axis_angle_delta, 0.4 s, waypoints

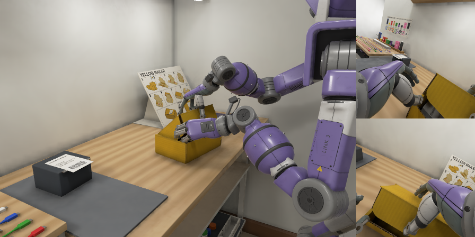R 551 23 916, 2 14 -99, 99 -15 0, 86, tips 15 -4 124, 23 97 126, 6 97 125, -10 40 65. L 511 145 896, 73 -39 -56, -56 -82 -16, 32, tips 15 -23 124, 23 -71 125, 7 -70 126, -10 -41 66. Base. Camera 84 930 1214, 48 -83 -28, -86 -50 0

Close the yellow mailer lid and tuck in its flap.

right position: 0.1 -0.1 -0.9; rotation: 0.20 -0.97 0.17 0.3; gripper: 8.2; thumb: -0.1 0.5 0.1; index: 0.0 0.0 0.0; middle: 0.0 0.0 0.0; ring: 0.0 0.0 0.0
left position: 0.1 1.7 0.7; rotation: 0.96 0.27 -0.12 23.4; gripper: 3.2; thumb: 0.0 0.0 0.0; index: 0.0 0.0 0.0; middle: 0.0 0.0 0.0; ring: 0.0 0.0 0.0
base: 0.0 0.0 0.0
